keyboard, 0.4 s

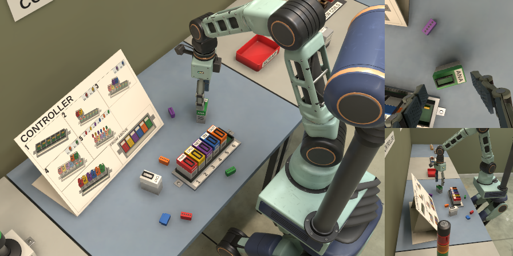R 39 1057 968, 0 100 0, 21 0 98, 76. Base. Camera 1167, 0 79 62, 100 0 0

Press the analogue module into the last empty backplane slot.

> a1 f1 w2 q1
